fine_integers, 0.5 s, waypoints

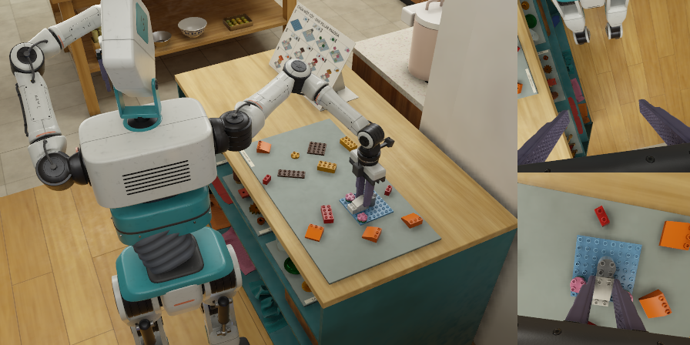R -10 -636 852, 0 0 -100, -99 -14 0, 30. L 440 -6 1171, 0 0 -100, 0 100 0, 128. Base. Camera -1179 68 2165, 71 -22 -67, -32 -95 -3
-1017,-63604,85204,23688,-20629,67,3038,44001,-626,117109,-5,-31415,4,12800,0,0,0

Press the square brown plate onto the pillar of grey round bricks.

-867,-63569,86193,23701,-20632,48,4138,44008,-710,117134,-14,-31415,7,12800,83,9,5
